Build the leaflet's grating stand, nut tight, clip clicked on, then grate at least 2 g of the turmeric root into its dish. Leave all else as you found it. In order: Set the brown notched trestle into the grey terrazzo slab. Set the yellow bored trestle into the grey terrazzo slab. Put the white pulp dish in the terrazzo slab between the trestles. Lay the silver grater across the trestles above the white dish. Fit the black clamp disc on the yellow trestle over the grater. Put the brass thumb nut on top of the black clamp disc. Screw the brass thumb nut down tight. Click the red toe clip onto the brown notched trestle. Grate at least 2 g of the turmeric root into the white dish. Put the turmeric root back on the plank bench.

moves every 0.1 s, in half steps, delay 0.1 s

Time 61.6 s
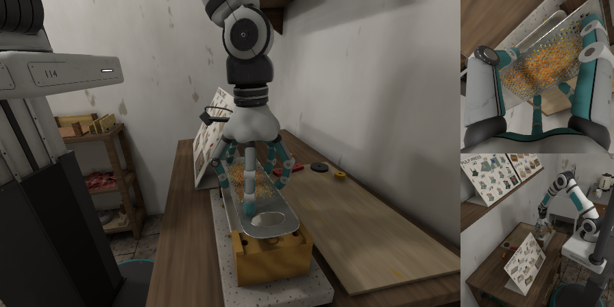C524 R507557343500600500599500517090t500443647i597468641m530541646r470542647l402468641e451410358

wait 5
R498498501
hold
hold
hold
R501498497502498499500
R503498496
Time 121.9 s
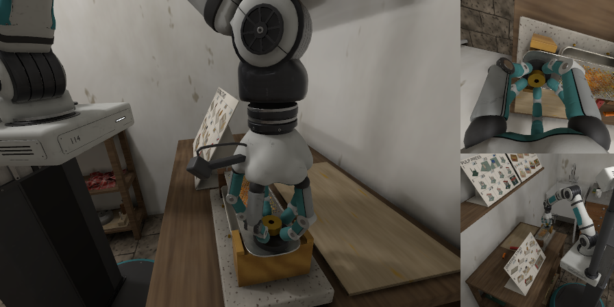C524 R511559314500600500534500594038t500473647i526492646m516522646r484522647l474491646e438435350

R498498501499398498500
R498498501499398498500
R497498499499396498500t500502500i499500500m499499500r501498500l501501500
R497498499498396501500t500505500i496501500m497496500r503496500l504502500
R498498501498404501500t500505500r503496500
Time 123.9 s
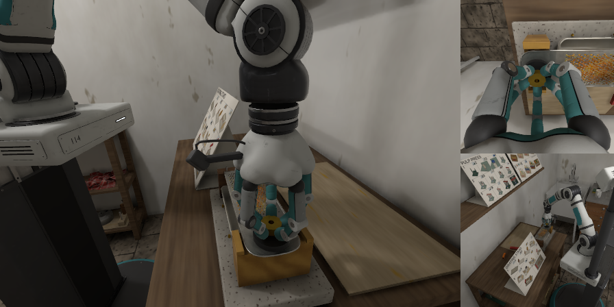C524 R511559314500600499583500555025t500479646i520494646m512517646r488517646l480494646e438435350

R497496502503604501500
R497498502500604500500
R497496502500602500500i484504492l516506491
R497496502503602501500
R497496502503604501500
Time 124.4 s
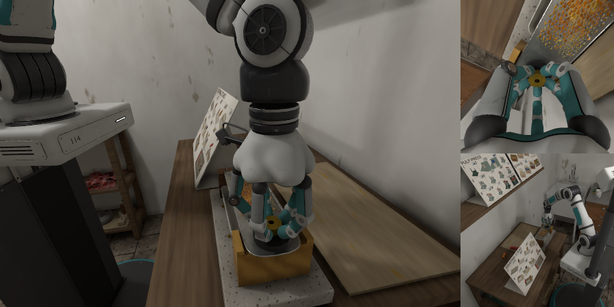C524 R511559314500600500593500462025t500479646i520494646m512517646r488517647l480494646e438435350

R497496502502604499500
R497496502500604500500
R497496502500604500500
R497496502502604499500
R497496502502604499500
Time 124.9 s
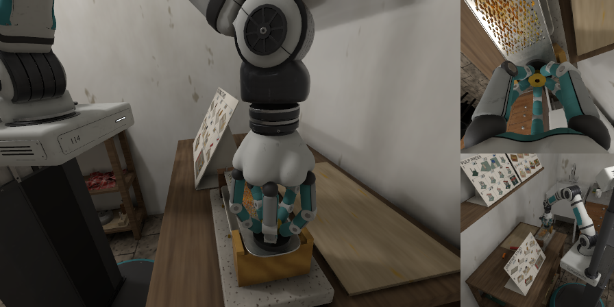C524 R511559314500600500520500402025t500479646i521494646m512517646r489517646l480494646e438435350

R497496504502604499500
R499496503500604500500t500513493i483504490m488487490r509483490
R498496501501604502500
R498496501502604499500
R498496501502604499500
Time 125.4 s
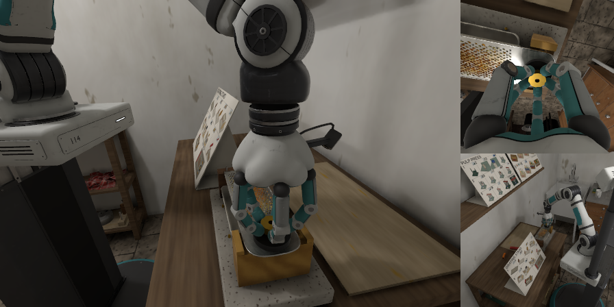C524 R511559314500600500430500429025t500479646i521494646m512517646r489517646l480494646e438435350

R498496501500602500500
R498496501500602500500
R498496501500604500500
R498496501502598499500
R498496501500560500500
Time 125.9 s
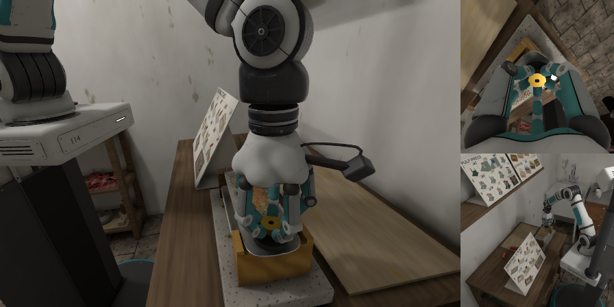C524 R511559314500600500401500516025t500479646i521494646m512517646r488517646l480494646e438435350

R498496501500522500500
hold
hold
R498496501500500500500t500511495i488503494m491490493r507488493l512505494
R498496501500502500500t500504498i496501498m497497498r502496498l504502498
R498496501500500500500t500499500i501500500m500501500r499500500l499500500
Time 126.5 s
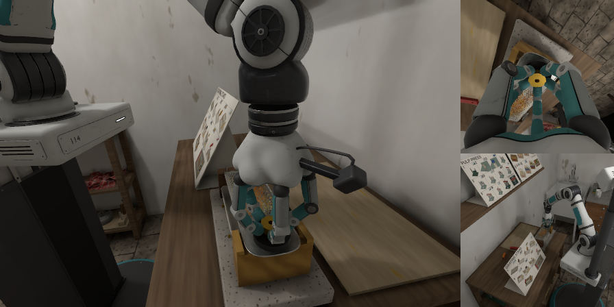C524 R511559314500600500404500526026t500479646i521494646m512517646r488517647l480494646e438435350

R498498501500498500500
Rt500499500m500500499r499500500
R498498501500492500500i500500499m500500499r500500499l499500500
R498498501500456500500t500497500i502499500m501502500r498502500l497499500
R498498501499418498500t500496500i503498500m502503500r498503500l496499500
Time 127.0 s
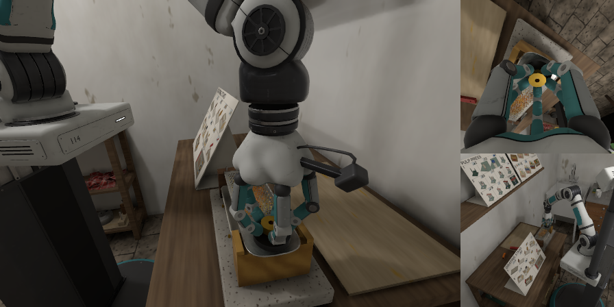C524 R511559314500600500401500512030t500476647i523494646m513519646r487519647l477493646e438435350

R498498501499400498500t500497500i503498500r498503500l497499500
R497498499500396500500i501499500l499499500
R497500499500396500500m501501500r499502500
R497500499499398498500m501501500r499501500l499499500
R498498501499398498500i500500501
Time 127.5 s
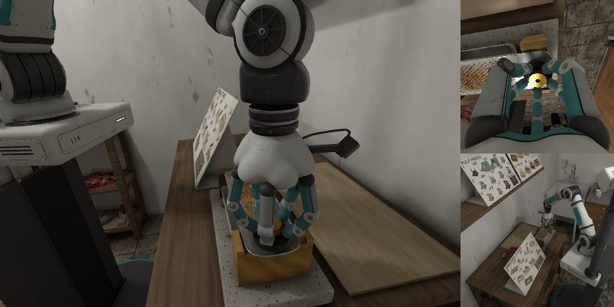C524 R511559314500600501433500425037t500473647i525492646m515522646r485522647l475492646e438435350

R498498501497396499500
R498498501498396501500t500499500i501500500
R497498499500396500500
R497498499500396500500
R497498499500398500500
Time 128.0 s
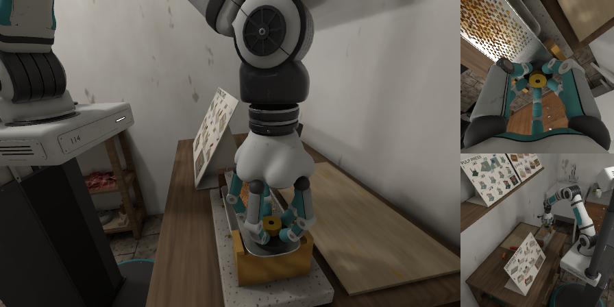C524 R511559314500600500525500403038t500472647i526492646m516522646r484522647l474491646e438435350

R498498501499398498500
R498498501499396498500
R498498501498396501500
R500498500498396501500
R500498500500396500500
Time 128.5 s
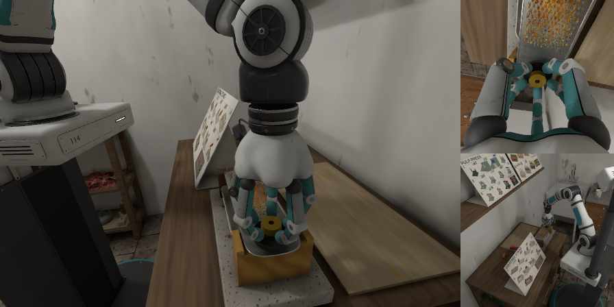C524 R511559314499600500594500467038t500472647i526492646m516522646r484522647l474491646e438435350

R497498499500398500500
R497498499499398498500
R498498501499396498500
R498498501500396500500
R498498501498396501500
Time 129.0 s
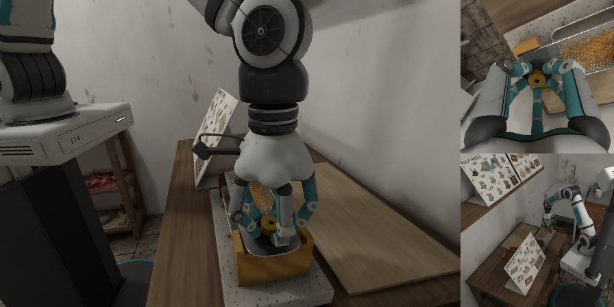C524 R511559314500600500580500559038t500472647i526492646m516522646r484522647l474491646e438435350

R497498499497398499500
R498498501499398498500
R498498501500396500500
R497498499500396500500
R497498499499396498500
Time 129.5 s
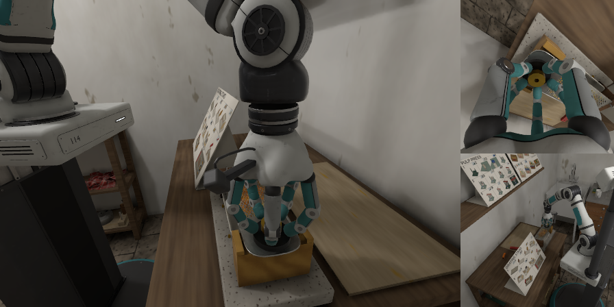C524 R511559314500600500496500600038t500472647i526492646m516522646r484522647l474491646e438435350

R497498499499396498500t500502500i499500500m500499500r501498500l501500500
R498498501497398499500t500505500i496501500m498496500r503496500l504501500
R498500501498404501500t500505500i492502500r503496500
R498498501500440500500t500505500i496501500m498496500r503496500l504502500
Ri495501500m497496500r503496500l505502500
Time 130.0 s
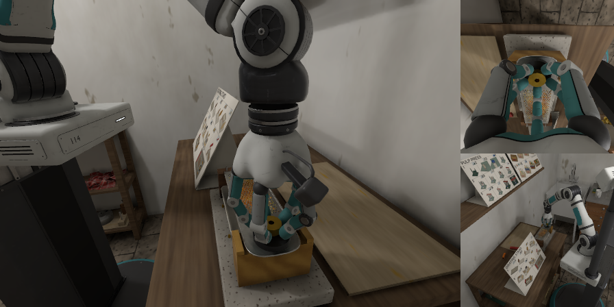C524 R511559314500600500423500563030t500477647i522493647m514519646r487518647l477492647e438435350

Rt500500499i500499500r502496500
R498498501500506500500t500502499i498500499m499500500r501498499l501500499
R498500501500542500500t500507497i491502496m496495497r505493496l507502496
R497500499500582500500t500513495i484505492m492489493r508488492l514504493
R497498499500600500500t500515493i481507489m489485490r510484489l518505490
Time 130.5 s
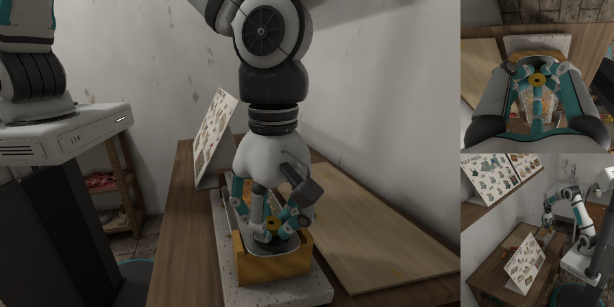C524 R511559314500600500445500584026t500478647i521493647m512517646r489517647l479493646e438435350

R497498499502604499500
R498498501502604499500i482506490m491486491
R498498501501604502500
R498498501501604502500t500513493
R496496500500604500500
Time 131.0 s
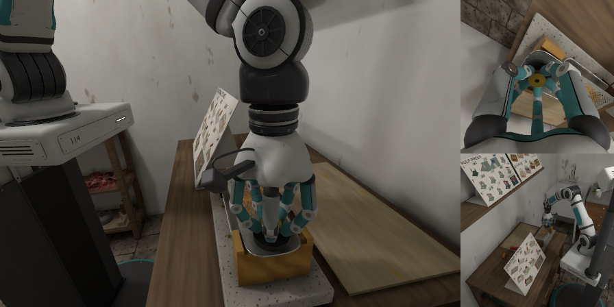C524 R511559314500600500539500592025t500479647i521494646m512516646r489517646l480493646e438435350

R496496500502604499500
R497496502502604499500
R497496502503604501500
R497496502503602501500
R497496502500602500500
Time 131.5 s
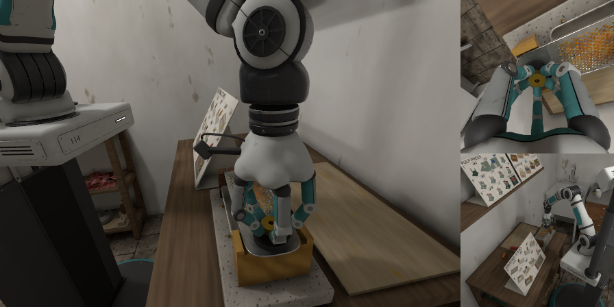C524 R511559314500600500598500520025t500479646i521494646m512517646r489517646l480494646e438435350

R497496502500604500500
R497496502502604499500
R497496502503604501500
R497496502503604501500
R497496502502604499500t500512494i482504491m491485490r509483490l516505491
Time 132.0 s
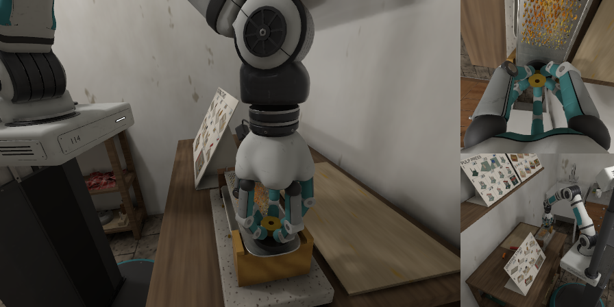C524 R511559314499600500571500430025t500479646i521494646m512517646r489517646l480494646e438435350

R497496502500604500500
R497496502500604500500
R497496504502604499500
R499496503502604499500
R498496501503604501500i482506490r508482490l516504492
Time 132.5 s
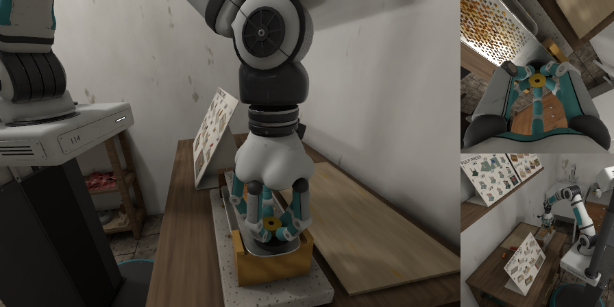C524 R511559314500600500481500402025t500479646i521494647m512517646r489517646l480494646e438435350

R498496501500604500500
R499496503500604500500
R499496503502602499500
R498496501502602499500
R498496501500604500500
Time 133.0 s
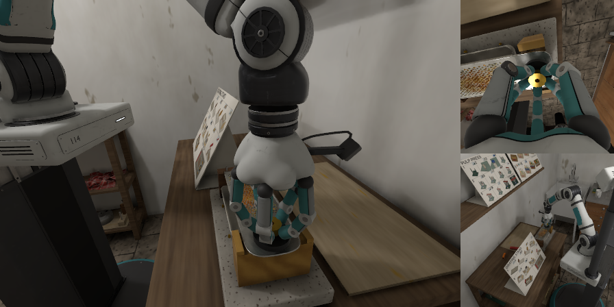C524 R511559314500600501408500460025t500479646i521494647m512516646r489517646l480494646e438435350

R498496501500604500500
R498496501500596500500
R498496501500560500500
R498496501500522500500
hold
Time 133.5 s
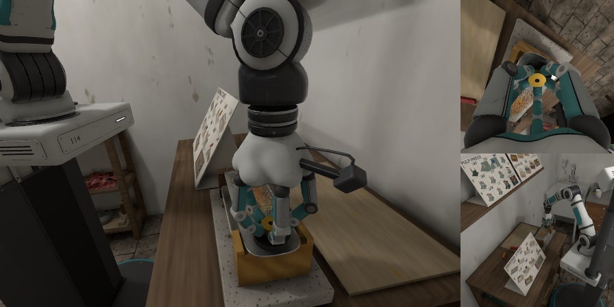C524 R511559314500600500403500525025t500479647i521494647m512516646r489516646l480493646e438435350

hold
R498496501500502500500t500510496i486504493m493489494r506487493l512504494
Rt500503499i495501498m498496498r502495498l504501498
Rt500499500i501500500m500501500r500501500l499500500
R498498501500498500500
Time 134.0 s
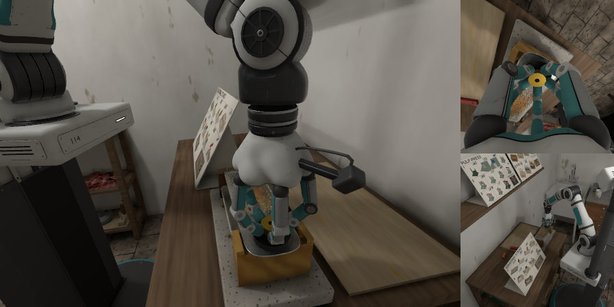C524 R511559314500600500404500526027t500477647i522493647m513517646r488517647l479493646e438435350

Rm500500499r499500500
R498498501500492500500t500499499i500500499m500500499r499500499l499500499
R498498501500456500500t500497499i502499499m502502499r498502499l497499499
R498498501500416500500t500495500i504499500m503503500r497504500l495498500
R497498499500396500500t500497500i504499500m503503500r498503500l497499500
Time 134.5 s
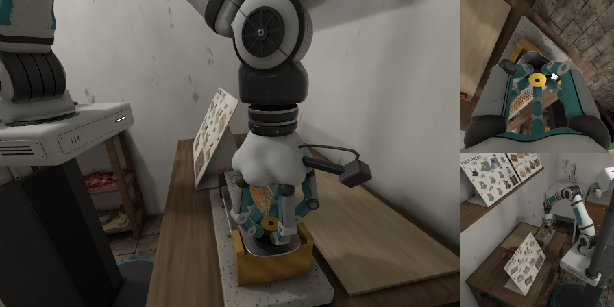C524 R511559314500600500400500493033t500474646i525493646m515520646r487520646l476492646e438435350

R497498499499394498500i502499500r498502500
R497498499499394498500m500501500r499501500
R498498501500394500500m500501501r499501500l499500501
R500500500500394500500
R500500500499394498500
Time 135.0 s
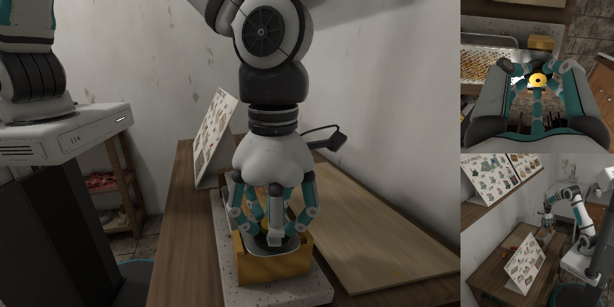C524 R511559314500600501452500412038t500473646i526492646m516522646r485522646l474492647e438436350

R497498499497394499500
R497496499498394501500
R498498501500394500500
R498498501500394500500
R497498499500394500500
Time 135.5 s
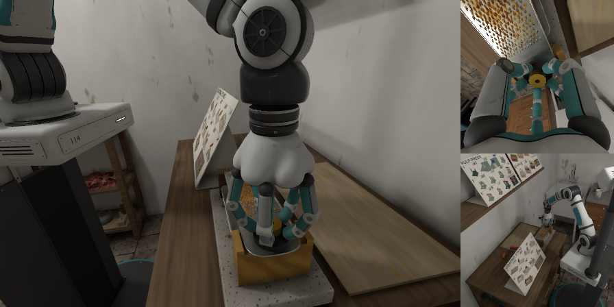C524 R511559314500600500548500412038t500473646i526492646m516522647r484522646l474492647e438435350

R498498501499394498500
R498498501499394498500
R498498501498394501500
R497498499498394501500
R497498499500394500500
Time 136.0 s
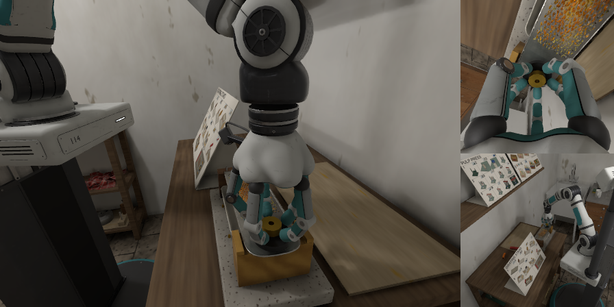C524 R511559314499600500600500494038t500473646i526492646m516522647r484522646l474492647e438435350

R497498499499396498500
R498498501499396498500t500501500i499500500m499499500r500499500l502500500
R498498501500394500500t500505500i495501500m497496500r502496500l505501500
R498498501498400501500i492502500
R497500499497438499500t500505500i495501500m497496500r503496500l505502500
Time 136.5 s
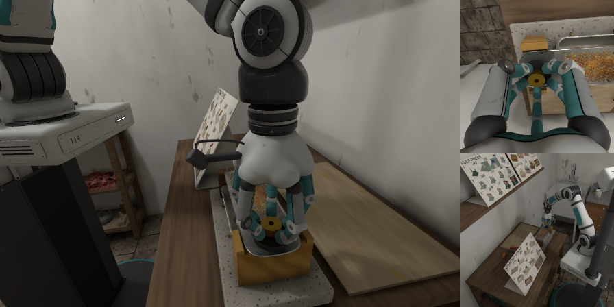C524 R511559314500600500561500579032t500476646i523493647m514520647r486520646l477492647e438435350

R498498501500478500500t500505500i495501500m497496500r503496500l506502500
R498498501t500501500i498501500r501500500l502501499
R498500501500508500500t500505497i493502496m496494496r505494496l508503495
R498500501500542500500t500509494i486505492m492489492r509489492l514505491
R498498501500580500500t500509495i487504493r508489493l514505493
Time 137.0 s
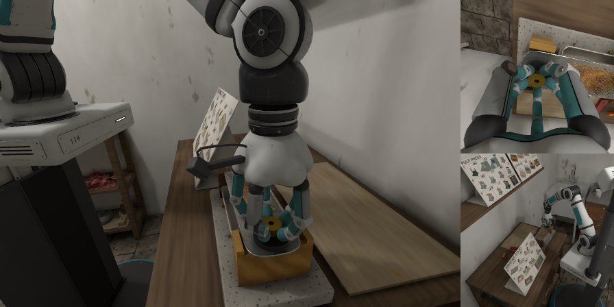C524 R511559314500600500564500577027t500479646i519493646m513517646r487518646l479493646e438435350

R498496501502598499500l514504493
R498496501502600499500t500510495i486505492m491490493r508488493l516504492
R497496499500600500500t500511495i485506492m490488492r509486492l518504491
R497496499500598500500t500511494i484506491m489488491r510486491l518504490
R498496501502598499500
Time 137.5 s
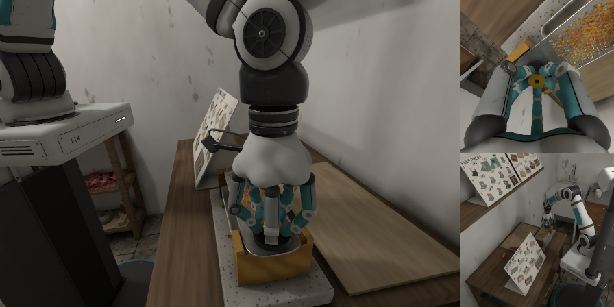C524 R511560314500600499600500495026t500479646i519494646m513516646r487518646l479494646e438435350

R497496499502600499500r510485491
R497496499501600502500
R497496499501600502500
R497496499500600500500
R496496500502600499500
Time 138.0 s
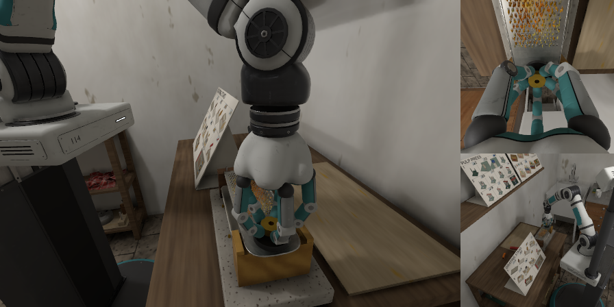C524 R511560314499600500555500416026t500479645i519494646m513516646r488517646l479494646e438436350

R496496500502600499500
R496496500500600500500
R497496502501600502500t500511495i484506490m487488491r509485491l518503491
R497496502503592501500
R497496502502558499500
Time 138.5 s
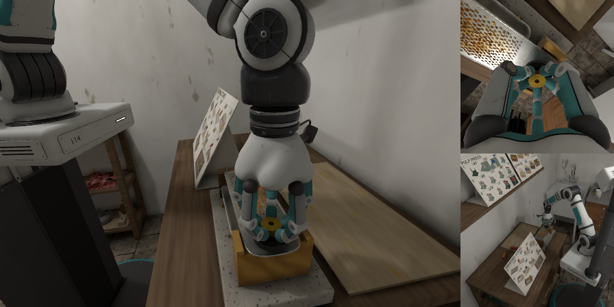C524 R512560314500600500467500406026t500479646i519493646m513517646r488517646l479494646e438436350

hold
hold
R497496502500500500500i484507490r508485491l518502491
hold
Rt500514492i480509487m485485488r510481488l522503488
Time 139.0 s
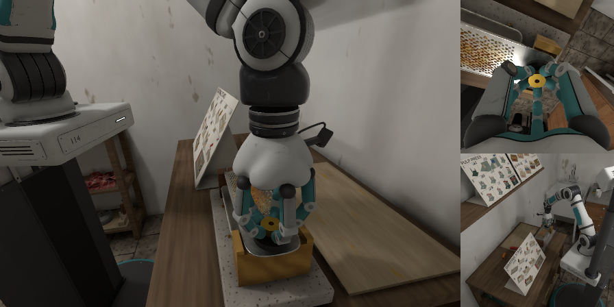C524 R511560314500600500458500409026t500479646i519494646m513517646r488517646l479493646e438436350

Rt500522486i469512477m478476478r517473478l533507478
R497496502500502500500t500526483i465513472m476472473r520469473l537508473
R497496502500512500500i465513471m476472472r520469472l537508472
R497494502500524500500
R497494502500530500500t500525483r521470472
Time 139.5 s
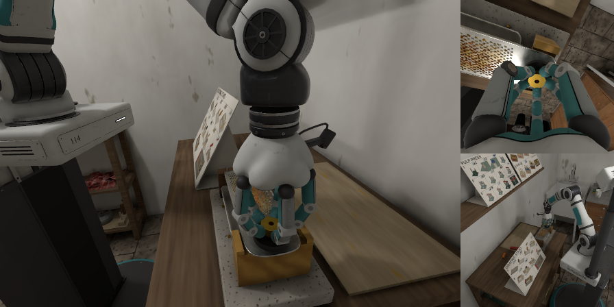C524 R512560314500600500450500414024t500480645i518494645m512516646r487516645l480493646e438436350

R497494502500530500500
R495494503500530500500
R497494502500530500500
R497494502500530500500
R497494502500530500500
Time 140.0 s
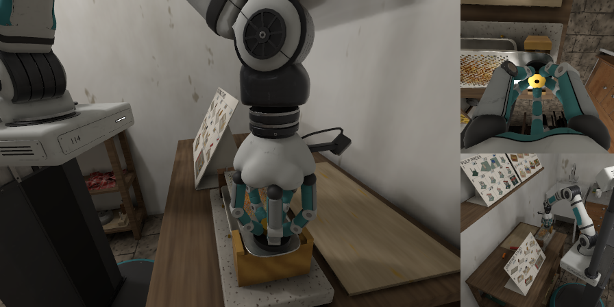C524 R512560314500600500428500431024t500480645i518494645m513515645r488517645l480494646e438436350

R497494502500530500500
R497494502500530500500m475474473l537507472
R497494502500532500500
R497494502502532499500
R497494502502530499500
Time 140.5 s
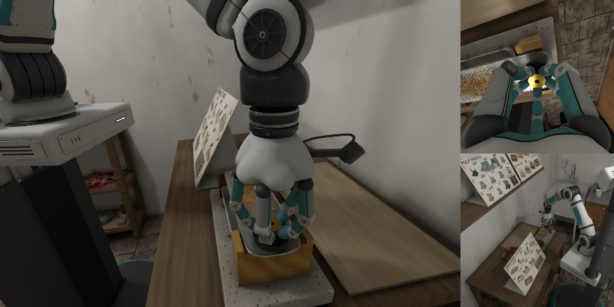C524 R511560314500600500411500454024t500480645i518493646m513515646r489517645l480494646e438435350

R497494502500530500500
R497494502500532500500m474475472r518469473l537505472
R497494502500532500500
R497494502500532500500i467517471m473475472r516468473
R497494502500532500500i467518471r515467473l534511474
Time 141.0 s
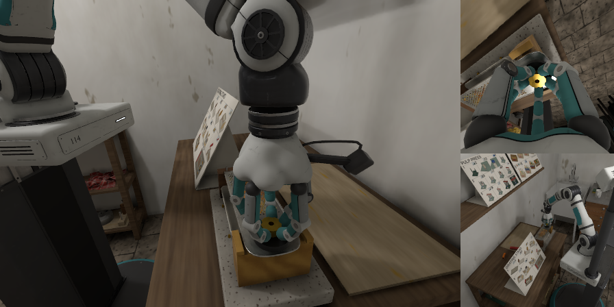C524 R511560314500600500402500481024t500480645i518492645m512516645r490518645l482490645e438435350

R497494502500532500500
R497494502501532502500m477473473l533514474
R497494502501532502500
R497494502500532500500
R497494502500530500500i467520471m476473473r513465473
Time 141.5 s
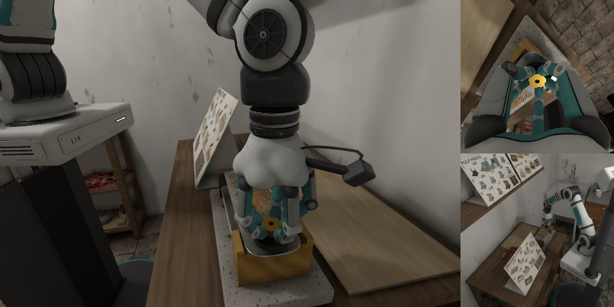C524 R511560314500600500400500509024t500480645i517490645m513516645r492519645l482492645e438435350

R497494502500528500500
R497494502500520500500i468522471r511464473l534510474
R497494502502510499500
Ri469523471m474474473r510463472
R497494502500504500500
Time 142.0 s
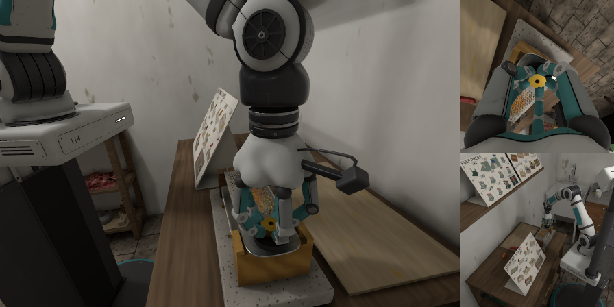C524 R511560314500600501402500522024t500480645i517490645m513515645r492519645l481493645e438435350

hold
Rt501525484i469524471r509462472
Rt501519488i472518477m481478481r510469478l527508482
R497494502500504500500t500507497i490507495m492492495r504489495l510503495
R497492502500506500500t500499500i500500501m500500501r500500501l500500501
R497494502500504500500i501500500m500501500r499500500l499500500
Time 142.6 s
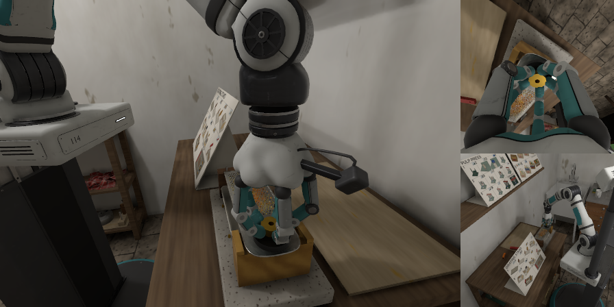C524 R511559314500600500403500524027t500479646i518489647m515516646r492520646l480492646e438435350

R497496502500500500500t500500499r499500499
R497498502500498500500t500500499i500502499m499501499r499500499l500500499
R498498501500494500500t500498499i502501499m500502499r498502500l498499499
R498498501500476500500m501503499r497502500l497499499
R498498501500456500500t500498501i501505500m499502500r496498501l500501501
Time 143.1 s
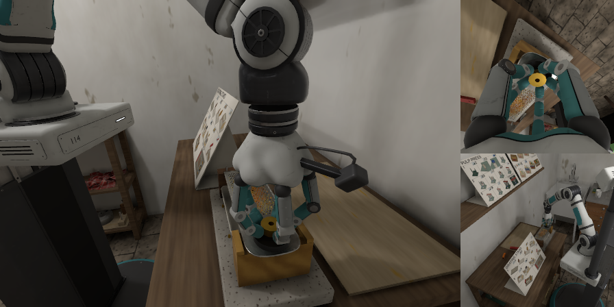C524 R511559314500600500401500516032t500476645i521489646m515518646r490522645l478492645e438435350

R497498499500448500500t500497501i502504500m500503501r499494501l504503501
R497498499500450500500r502491501l508504501
R498498501500468500500t500504499i494503497m497496498r502494498l505502497
Rt500516493i479507488m487483489r510485488l519506487
Rt500525486i466511477m480473478r518475476l530510476
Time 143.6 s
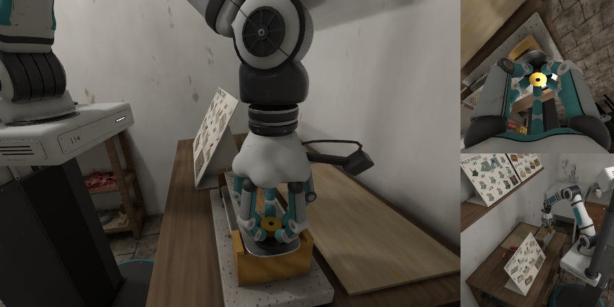C524 R511559314500600500402500482027t500478645i522493646m513518645r489516646l482493646e438435350

Rt500524484i463512472m479471474r520472472l533511472
R499496498t500518489i470509480m484476482r516478481l526509481
Rm486477483r516479482
Rt500520487i467510476m484474479r518477478l529509478
Rt500522486i464511473m482471476r520474475l531510475
R499496498500508500500
R499496498500518500500
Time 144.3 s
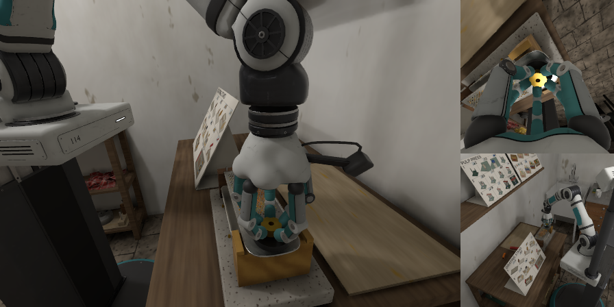C524 R511560314500600500401500484024t500479644i521493645m511518644r489515644l482494644e438436350

R499494498502522499500
R499494498502524499500
R499496498500524500500i465514473r518473476l532507475
R497496499500524500500
R497494499500522500500i467516473m479474476r516472476l533504475
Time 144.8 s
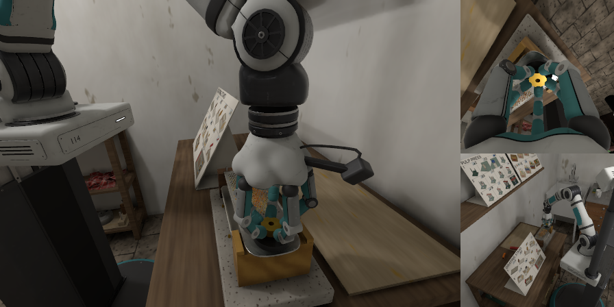C524 R511560314500600500400500505024t500479644i519490645m514515644r492517644l481497644e438435350

R499494498500522500500
R499494498500522500500i468519473m477476476r514471476l534501475
R497494499500520500500i468520473r513470476l534499475
R497494499500514500500i469522473m476477476r512469476l535498475
R497494499500508500500m475478476r511469476l535496475
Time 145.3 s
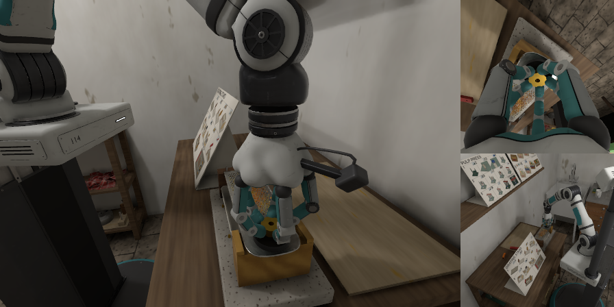C524 R511560314500600500402500522024t500479644i518488645m515514644r493518644l481499644e438435350

Ri469524472m474478476r510468476l535495475
hold
Rt500523485i470525472m474479476r509468476l536494475
Ri470526472m473479476l536493474
Rt500518490i473520478m481481483r510475482l530497480
R497494499502506499500t500506497i491507495m492494495r503491495l511499495
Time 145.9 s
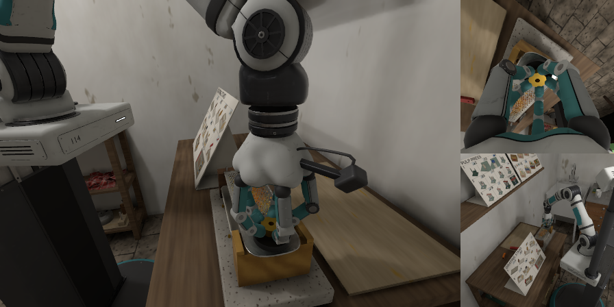C524 R511560314500600500402500522024t500479644i519489645m514515644r492517644l481498644e438435350

R497494499502508499500t500499500i500499500m501500500r501500500l500501500
R499494498500504500500r500501500l499500500
R499496498i501501500r499500500
R498498501500500500500t500500499m500500499r499500499l500499499
R498498501500496500500m500500499l501499499
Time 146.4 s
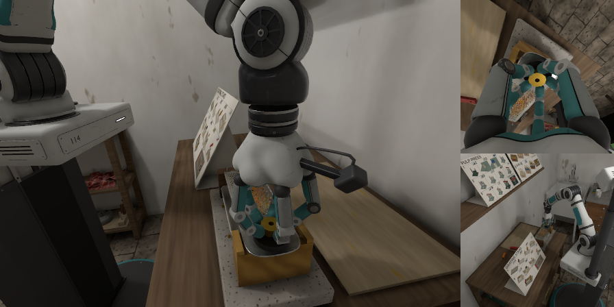C524 R511559314500600500403500524029t500477645i520487646m516516645r492520645l478499645e438435350

R498498501500476500500i501501499r500499499l501498499
R497498499500456500500t500500501i497507498m495501500r498494499l505495499
R497498499500446500500t500511495i482511489m486488491r507482490l520500490
R498498501499448498500t500521488i470514478m480477480r516473479l531506479
R498498501499468498500t500523485i466513474m480473476r520472474l534510474
